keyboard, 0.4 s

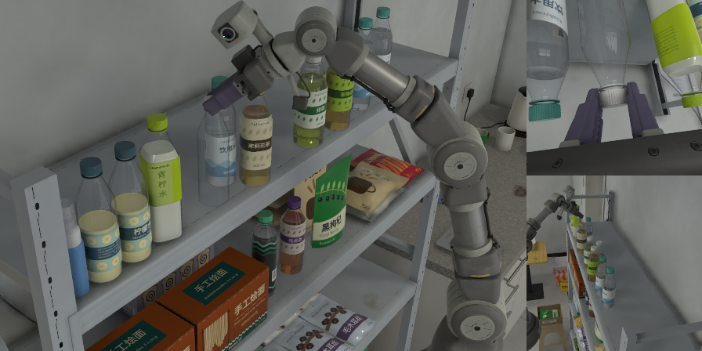R -73 539 1131, -76 64 10, -13 0 -99, 32. Camera 2520, 1 52 85, 100 -3 0

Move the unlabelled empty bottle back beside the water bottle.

> d1 f4 x32
